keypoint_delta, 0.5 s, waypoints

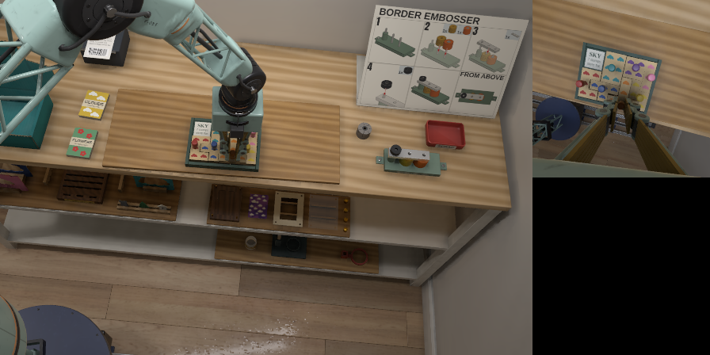R -21 1300 732, -5 100 -1, 100 5 3, 15. Base. Camera 1375, 5 89 45, 100 -5 0

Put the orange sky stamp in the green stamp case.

R500506500506501500492500499 B500500500
